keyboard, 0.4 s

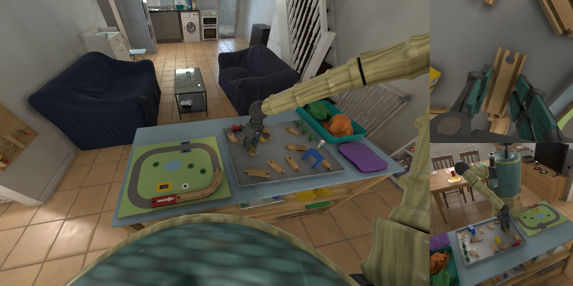R 195 601 538, 0 100 0, -90 0 -43, 39. Base. Camera 662, 0 73 68, 100 0 0

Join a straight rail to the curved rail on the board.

> a81 r12 s40 e7 x39
